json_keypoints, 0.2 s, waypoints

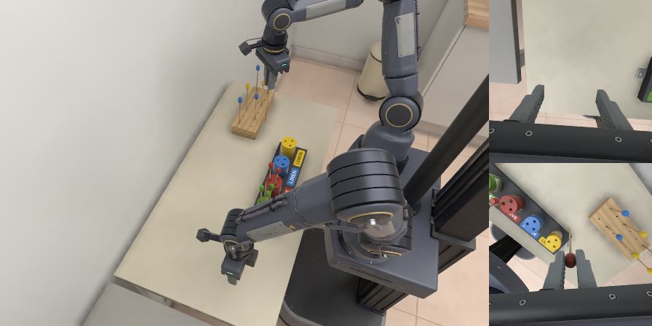R 452 -153 343, 1 0 -100, 75 -66 1, 14. L 360 343 147, 0 0 -100, 0 -100 0, 70. Base. Camera 252 635 1023, 19 -56 -80, -94 -35 2
{"right": {"points": [450.9, -153.1, 462.6, 438.9, -141.9, 342.5, 464.6, -164.3, 342.7]}, "left": {"points": [359.6, 343.5, 266.9, 359.7, 298.5, 146.9, 359.5, 388.5, 146.9]}, "base": [0.0, 0.0, 0.000]}

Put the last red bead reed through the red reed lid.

{"right": {"points": [421.4, -104.9, 458.0, 409.5, -95.1, 338.0, 433.0, -113.9, 337.9]}, "left": {"points": [359.8, 343.8, 266.7, 359.9, 298.7, 146.8, 359.7, 388.7, 146.7]}, "base": [-0.2, -0.1, 0.000]}
